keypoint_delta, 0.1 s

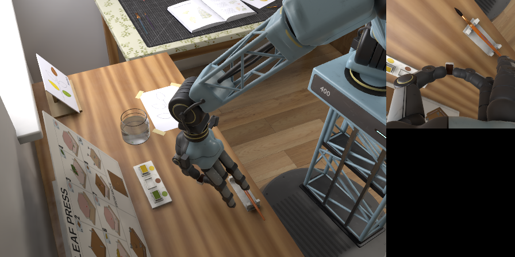R 32 839 638, 11 99 0, 85 -9 -52, 11, tips 0 -21 158, 30 111 168, 0 14 160, -30 102 173. Camera 910, 1 71 70, 100 -1 0

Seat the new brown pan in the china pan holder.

R443502506516498500501498525t500504498i500497502m500495498r500498501
